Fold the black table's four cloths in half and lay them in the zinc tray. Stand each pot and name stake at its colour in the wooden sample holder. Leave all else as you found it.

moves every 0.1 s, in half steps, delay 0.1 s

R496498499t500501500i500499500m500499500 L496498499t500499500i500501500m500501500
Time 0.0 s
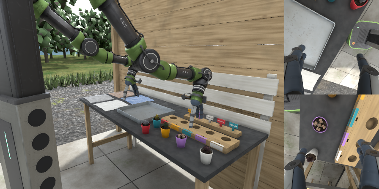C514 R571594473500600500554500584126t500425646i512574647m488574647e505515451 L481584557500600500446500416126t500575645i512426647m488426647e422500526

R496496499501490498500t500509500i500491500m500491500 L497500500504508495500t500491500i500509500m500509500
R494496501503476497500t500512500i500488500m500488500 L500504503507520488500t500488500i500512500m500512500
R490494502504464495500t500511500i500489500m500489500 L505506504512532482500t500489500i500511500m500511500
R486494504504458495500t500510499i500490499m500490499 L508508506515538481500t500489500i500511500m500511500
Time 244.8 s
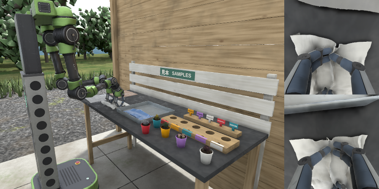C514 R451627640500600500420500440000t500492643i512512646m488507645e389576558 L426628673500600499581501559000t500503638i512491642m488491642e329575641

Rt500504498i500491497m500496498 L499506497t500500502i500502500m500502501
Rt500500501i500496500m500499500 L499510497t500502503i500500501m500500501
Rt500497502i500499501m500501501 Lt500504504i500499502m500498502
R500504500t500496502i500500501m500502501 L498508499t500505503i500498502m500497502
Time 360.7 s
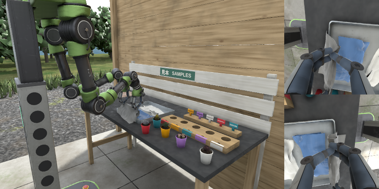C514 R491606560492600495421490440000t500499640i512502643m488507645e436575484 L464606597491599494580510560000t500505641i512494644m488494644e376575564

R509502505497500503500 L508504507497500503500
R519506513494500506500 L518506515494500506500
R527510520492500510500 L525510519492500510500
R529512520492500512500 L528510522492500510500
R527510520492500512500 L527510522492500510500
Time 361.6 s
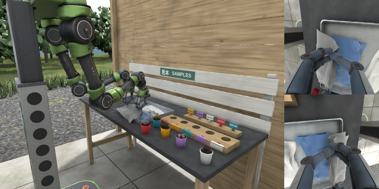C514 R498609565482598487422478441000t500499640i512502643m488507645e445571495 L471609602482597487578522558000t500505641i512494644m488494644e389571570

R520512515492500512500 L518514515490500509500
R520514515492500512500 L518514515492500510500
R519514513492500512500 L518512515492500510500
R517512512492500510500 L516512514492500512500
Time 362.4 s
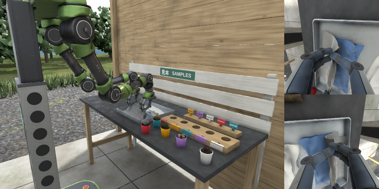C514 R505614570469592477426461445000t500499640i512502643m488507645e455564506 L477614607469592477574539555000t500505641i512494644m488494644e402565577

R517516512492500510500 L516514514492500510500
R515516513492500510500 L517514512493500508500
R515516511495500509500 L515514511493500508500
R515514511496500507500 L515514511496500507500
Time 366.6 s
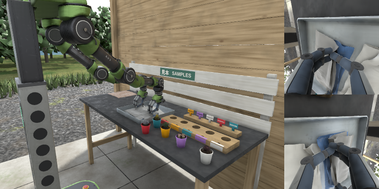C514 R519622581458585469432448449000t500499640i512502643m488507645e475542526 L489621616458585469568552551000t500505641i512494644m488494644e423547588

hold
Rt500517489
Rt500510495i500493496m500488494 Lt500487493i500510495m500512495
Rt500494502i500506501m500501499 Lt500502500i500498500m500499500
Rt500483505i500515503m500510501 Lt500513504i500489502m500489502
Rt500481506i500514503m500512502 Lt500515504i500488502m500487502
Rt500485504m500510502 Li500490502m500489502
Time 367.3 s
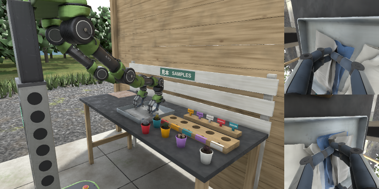C514 R519621581458585469432448449000t500494642i512507644m488509645e475542526 L489621616458585469568552551000t500508642i512491645m488492645e423547588

R498498499506502496500t500494501m500505501 L498498499504500495500t500505501m500495501
R500496500510502489500m500501500 L500498500508500488500i500499500m500499500
R500498500512500483500 L502498501512500483500
R500496500513500481500t500501500 L502496501515500482500
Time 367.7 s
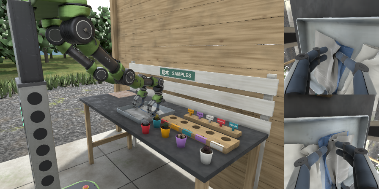C514 R519622581460587471430451448021t500480645i512517646m488518647e473545524 L490621616460587470570550552020t500519645i512482646m488482647e422549587

R502496501513500481500 L502496501515500482500
R504496501514500484500 L502498501512500483500
R503498503510500489500 L503498503508500488500
R505498504 L505498504
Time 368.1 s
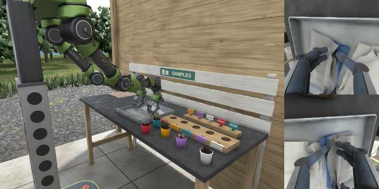C514 R520621581470593478426463445020t500481645i512517646m488518646e467552519 L490621617470593478574538555020t500519645i512482646m488482646e415555584

R505498504 L505498504
R505498504 L505500504
R505498504 L503500503
R505496504 L503496503
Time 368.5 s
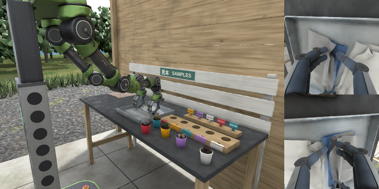C514 R521621582472594480425466444020t500481645i512517646m488518646e467553518 L492621618472594479575535556020t500519645i512482646m488482646e415556584

R507480504503500497500 L507480504503500497500
R509464505504500493500 L508464507504500493500
R511450506505500491500 L510452508507500492500
R508448507505500491500 L508450507507500492500
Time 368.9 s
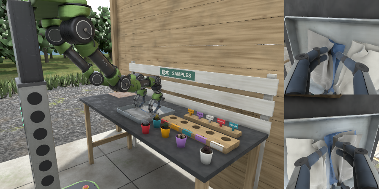C514 R522619584474595481424467443020t500481645i512517646m488518646e467553518 L493619619474594480576533556020t500519645i512482646m488482646e415555584

R500450500507500492500 L502452501507500492500
R486454491508500490500t500495500i500505500m500505500 L492454493508500490500t500505500i500495500m500495500
R475458481508500490500t500493500i500507500m500506500 L480458485508500490500t500506500i500493500m500493500
R466460476508500488500m500506500 L471460480508500488500
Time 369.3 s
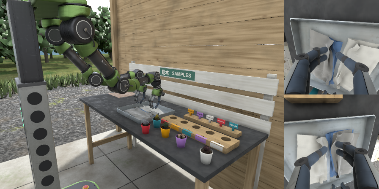C514 R523611584479596485423474442021t500480645i512518646m488519646e465555516 L494611619479596484577527558022t500520645i512482646m488481646e413557583

R463460473508500490500 L466462476508500490500
R463462471508500490500 L467462474508500490500
R463462473508500490500 L467462474508500490500
R465464473508500490500 L468464475508500490500
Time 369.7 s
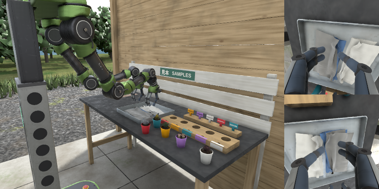C514 R518604580485598490421482441033t500474645i512524646m488524646e458562510 L489604616485598489579518559032t500525645i512476646m488475646e405563578

R465464473508500490500 L467464474508500490500
R465462471508500490500 L467462474508500490500
R463462471508500490500 L466462476508500488500
R463462473508500490500 L466462476508500488500
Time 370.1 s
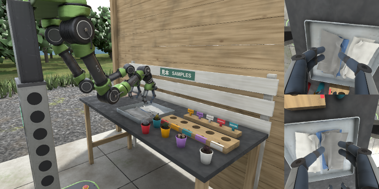C514 R512598576492599494420490441033t500474645i512524646m488525646e452567503 L484598612492599494580510559033t500525645i512475646m488475646e398567574

R463464473508500490500 L466464476508500490500
R465466473508500490500 L468466475508500490500
R475476481 L479476482
L487486489
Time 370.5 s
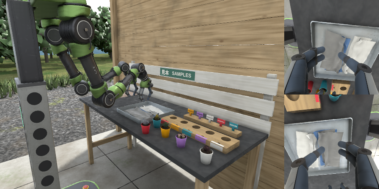C514 R506592571498600499420498440033t500474645i512524646m488525646e446570497 L479592608498600499580502560033t500525645i512475646m488475646e391570571

hold
R500498500
hold
hold
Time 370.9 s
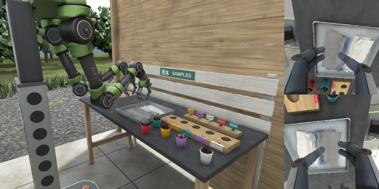C514 R505590570499600500420499440033t500474645i512524646m488525646e445571496 L477590607500600500580500560033t500525645i512475646m488475646e390571570

hold
hold
B501504500
B502510500
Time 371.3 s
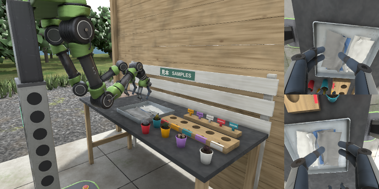C514 R505590570499600500420499440033t500474645i512524646m488525646e445571496 L477590607500600500580500560033t500525645i512475646m488475646e390571570

R497498501501500498500 B503517500
B504524500
B505531500
B506538500
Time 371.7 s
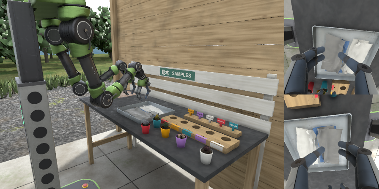C514 R502590576499600501420500440033t500474645i512524646m488525646e442571502 L475590612499600500580500560033t500525645i512475646m488475646e387571576

B507544500
L497500501 B508549500
B509553500
B510558500
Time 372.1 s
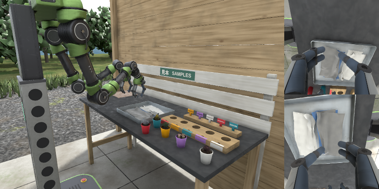C514 R494590592500600501420500440033t500474645i512524646m488525646e434571518 L466590629500600500580500560033t500525645i512475646m488475646e378571592

B510563500
B511566500
B511569500
B512571500
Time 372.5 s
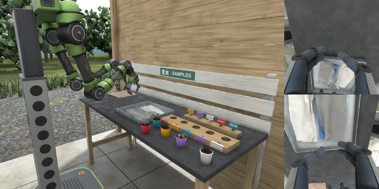C514 R482590616500600501420500440033t500474645i512524646m488525646e421571542 L454590653500600500580500560033t500525645i512475646m488475646e366571616

B512572500
B512572500
B512572500
B512572500
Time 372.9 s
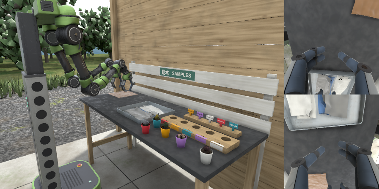C514 R467590644500600500420500440033t500474645i512524646m488525646e407571569 L440590680500600500580500560033t500525645i512475646m488475646e352571643

B512571500
B511569500
B511565500
B510562500
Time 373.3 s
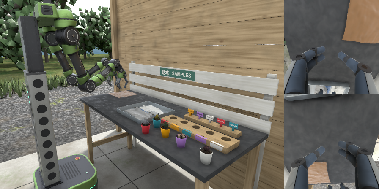C514 R453590671500600500420500440033t500474645i512524646m488525646e393571597 L426590708500600500580500560033t500525645i512475646m488475646e338571670

B510558500
B509553500
B508547500
B507542500
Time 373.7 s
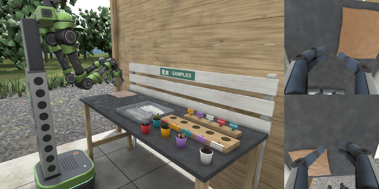C514 R442590694500600500420500440033t500474645i512524646m488525646e382571619 L414590731500600500580500560033t500525645i512475646m488475646e327571693

B506536500
B505530500
B503523500
B502516500
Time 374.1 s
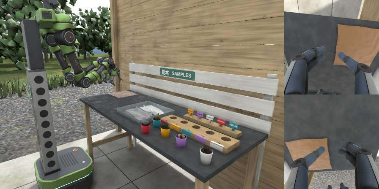C514 R434590708500600500420500440033t500474645i512524646m488525646e374571633 L407590745500600499580500560033t500525645i512475646m488475646e319571707

B502509500
hold
R501500496
hold
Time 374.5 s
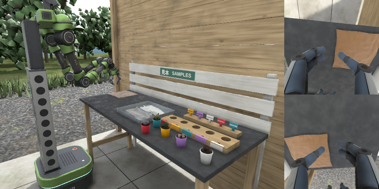C514 R432590712500600500420500440033t500474645i512524646m488525646e372571638 L405590749500600500580500560033t500525645i512475646m488475646e317571712

hold
hold
hold
R509498511t500492500i500508500m500508500 L509498511t500508500i500492500m500492500
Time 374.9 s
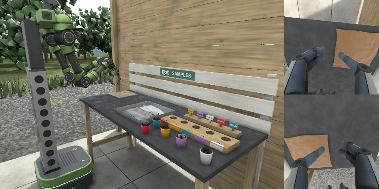C514 R432590712500600501420500440033t500474645i512524646m488525646e372571637 L405590748500600500580500560033t500525645i512475646m488475646e317571711

R520500522t500487500i500514500m500513500 L521498520t500514500i500487500m500487500
R533498532m500512500 L533498532
R538500538 L540500539
R542498544 L542500544
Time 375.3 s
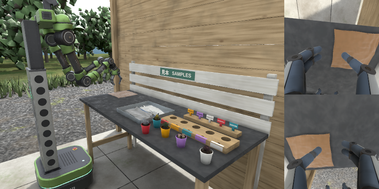C514 R435590715500600500420500440054t500464645i512535646m488535647e375570640 L408590751500600500580501560054t500536646i512465646m488465646e320570713

R543500548 L544498546
R545498549 L547498548
R547498549 L547498548
R549498550 L549498548
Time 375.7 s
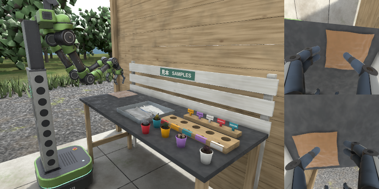C514 R443590723500600500420500440059t500461645i512538646m488538646e380565648 L416591759499600500580501560059t500539645i512463646m488463646e328566718

R547498549 L547498548
R545498547 L545498547
R542498544 L542498544
R537498540 L538498538
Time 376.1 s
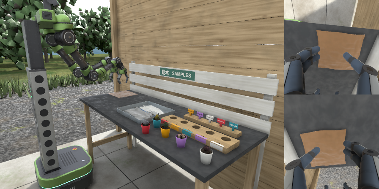C514 R451590732499600500420500440059t500461645i512538646m488538646e387559655 L424591768499600499580501560059t500539645i512463646m488463646e335561723

R531498534 L532498532
R520498522 L520498522
hold
hold
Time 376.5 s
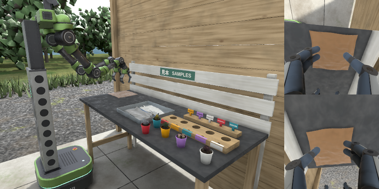C514 R457591738500600500420500440059t500461645i512538646m488538646e391554660 L430591774499600499580501560059t500539645i512463646m488463646e341556727

hold
hold
R498498499498498499500 L499498497
hold
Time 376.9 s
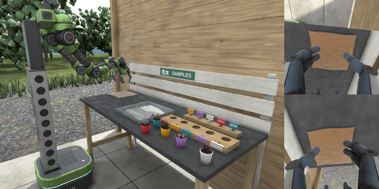C514 R458590738500600500420500440059t500461645i512538646m488538646e392554661 L430591774500600500580500560059t500539645i512463646m488463646e341556727

L501498496
L501498496
hold
hold
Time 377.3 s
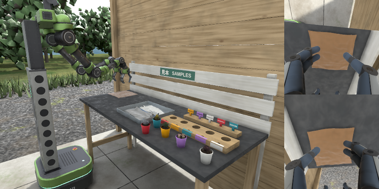C514 R458590738500600499420500440059t500461645i512538646m488538646e392554661 L431591774500600500580500560059t500539645i512463646m488463646e341556727

hold
R499512497 L498512499
R499524497 L498524499
R499538497 L498538499500498500500
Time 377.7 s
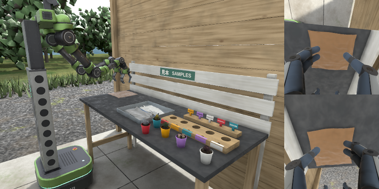C514 R458591738500600499420500440059t500461645i512538646m488538646e392554661 L431592774500600500580500560059t500539645i512463646m488463646e341556727

R501542498 L500542500
R501548498 L500548500
R501552498 L500552500
R501556498503502499500 L498556499
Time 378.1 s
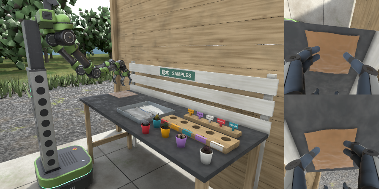C514 R458599738500600499420500440059t500461645i512538646m488538646e391554660 L431599774500600500580501560059t500539645i512463646m488463646e340557726

R501558496 L498556499
R501558496 L499558497501498498500
R501558496500500500500 L499558497
R501556498 L501558498
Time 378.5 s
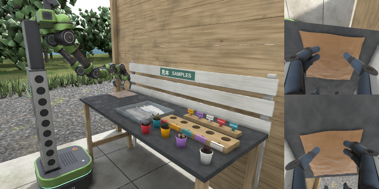C514 R458609738500600500420500440059t500461645i512538646m488538646e391555659 L431609774500600500579500561059t500539645i512463646m488463646e339557726

R501556498 L500556500
R499552497 L500552500
R499548497 L498548499
R499542497 L498544499
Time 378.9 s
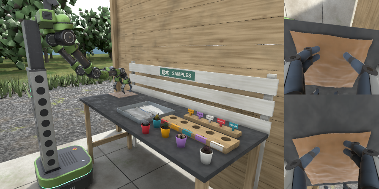C514 R459619738500600500420500440059t500461645i512538646m488538646e391555659 L432619774500600500579500561059t500539645i512463646m488463646e339557726

R498536499 L497536497
R498524499 L499524497
hold
L498502499
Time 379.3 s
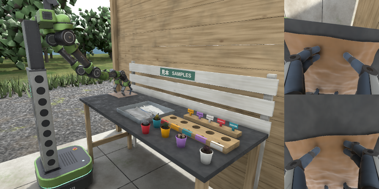C514 R459625738500600500420500440059t500461645i512538646m488538646e392554660 L431625774500600500579500561059t500539645i512463646m488463646e340557726

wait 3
R499498497
R501498498
hold
hold
R499498497
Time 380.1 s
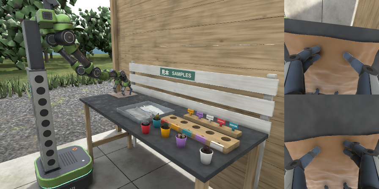C514 R459625738500600500420500440059t500461645i512538646m488538646e392554660 L431625774500600500579500561059t500539645i512463646m488463646e340557726

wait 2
R499500497 L498500499
R499506497 L498504499
R499508497 L498508499
R498510499 L498510499
R498510499 L498510499
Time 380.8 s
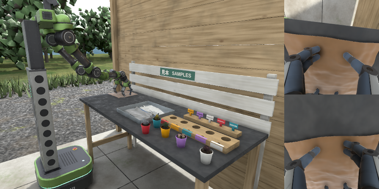C514 R459626738500600500420500440059t500461645i512538646m488538646e392554660 L431626775500600500579500561059t500539645i512463646m488463646e340557726

R498508499 L498508499
R498508499 Li500500501
hold
R498506499i500500501 L498506499
